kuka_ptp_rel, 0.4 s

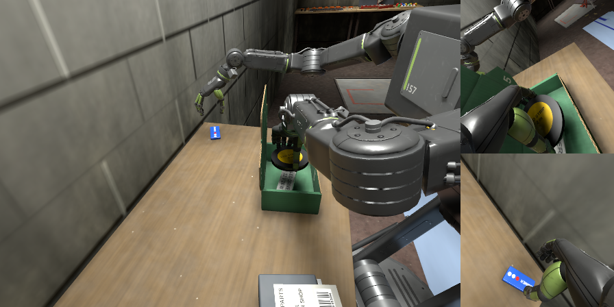R joints 47 51 -32 69 61 -62 -3, 601 -444 913, 1 2 -100, 100 8 1, 64, tips 15 8 124, 21 87 125, 4 87 125, -12 87 122, -28 89 109. L joints 84 15 -101 106 79 -42 3, 349 -110 911, 1 1 -100, 0 100 1, 96, tips 15 15 122, 21 -104 125, 4 -104 126, -13 -99 122, -28 -99 105. Torso joints 442. Base. Camera 507 516 1356, 3 -83 -56, -100 1 -6

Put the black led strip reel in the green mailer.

R: PTP_REL {A1 -0.20, A2 0.06, A3 0.02, A4 0.12, A5 0.00, A6 0.16, A7 0.06}
R: GRIP(64.4)
L: PTP_REL {A1 -5.33, A2 -1.83, A3 -3.78, A4 -6.39, A5 -2.19, A6 4.63, A7 -4.53}
L: GRIP(89.2)
SET_torso({t1 1.3})
